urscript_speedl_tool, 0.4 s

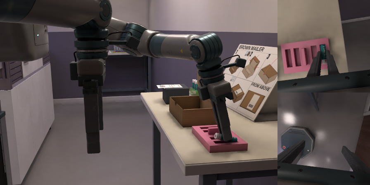R -96 223 632, 0 100 0, 7 0 -100, 128. L 245 305 850, 25 97 4, 12 0 -99, 17. Base. Camera 350, 0 20 98, 100 2 0

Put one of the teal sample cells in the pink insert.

speedl(in_tool([0.000, 0.000, 0.000, 0.00, 0.00, 0.00]), a=5) # right
rq_move(0) # right
speedl(in_tool([-0.001, -0.003, 0.002, 0.00, 0.00, 0.00]), a=5) # left
rq_move(255) # left
set_base([0.000, 0.000, 0.000])
